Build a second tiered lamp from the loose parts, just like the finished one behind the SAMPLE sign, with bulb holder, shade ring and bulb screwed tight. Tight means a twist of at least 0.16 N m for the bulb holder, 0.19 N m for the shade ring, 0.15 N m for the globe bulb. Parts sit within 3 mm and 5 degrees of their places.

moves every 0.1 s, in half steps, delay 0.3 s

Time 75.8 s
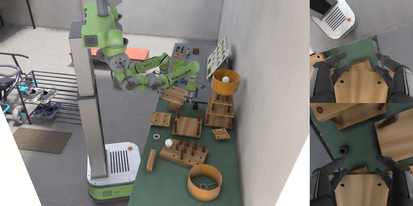C536 R567772636501600500445501417070t518457647i518543646m482543647r482457647e497720603 L520773668499600500555500584069t518543647i518457647m482457647r482543647e448734676

R487488425501534502500 L539482462500534500500
R485494425501534502500r500499500 L541488459500534500500
R484494428501534502500 L542488459499534498500
R484494428501534502500 L542490457498536499500
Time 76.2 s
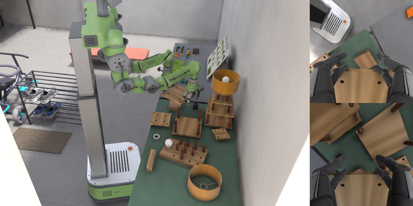C536 R565767619501600500424501435070t518457647i518543646m482543647r482457647e493721595 L528768662499600501576500565069t518543647i518457647m482457647r482543647e455730674

R482494430501534502500 L541490455498536499500
R481494433501534502500 L543490453499534498500
R482494435501534502500 L544492450499534498500
R482494435501536502500 L545490448498536499500
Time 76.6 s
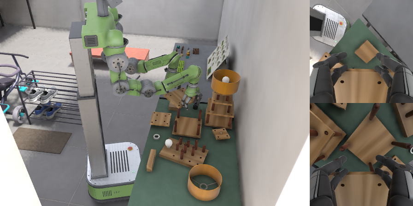C536 R563766605501600500412501452070t518457647i518543646m482543647r482457647e489723589 L536767655499600501588501548069t518543647i518457647m482457647r482543647e465727670

R482494436499534502500 L545492446498536499500
R481494441501534502500 L545492446497534497500
R482496443500534500500r500498500 L544494444497534497500
R480496445500534500500 L546494441498536499500
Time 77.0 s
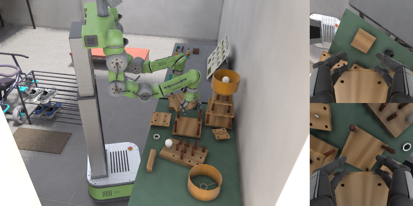C536 R560765591500600500403500475070t518457647i518543646m482543647r482457647e485724583 L546766646499600501597501525069t518543647i518457647m482457647r482543647e475723665

R480498445501534502500 L545494439498536499500m500498499
R481502447501536502500 L545498437498534499500
R484506452500534500500e488498487 L543504438498534499500
R485516463500528500500 L535514447497528497500
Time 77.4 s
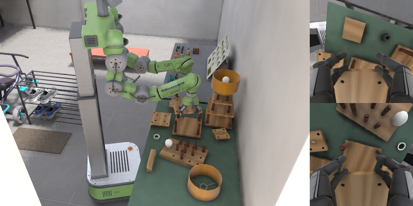C536 R556765578500600500400500499070t518457647i518543646m482543647r482457647e482725579 L556766635499600501600501501069t518543647i518457647m482457647r482543647e485718659

R489526474500520500500 L523524458497522497500m500498500
R493528490500512500500m500500499 L510528476
R496522499 L501522489m500498501
R497512505 L496512495498502499500
